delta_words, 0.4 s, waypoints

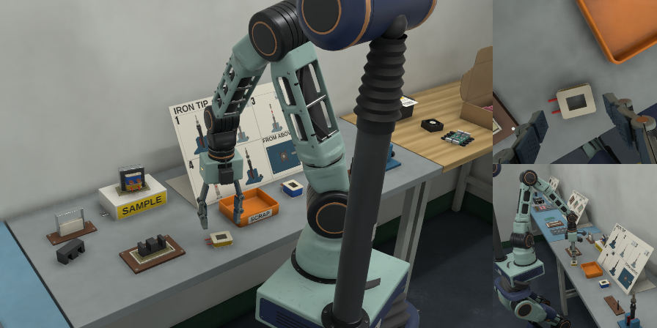R -41 801 1183, 0 100 0, 94 0 33, 74. Camera 1675, 1 48 88, 100 -3 0

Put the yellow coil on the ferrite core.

R right 3 down 41 near 3 cw 1
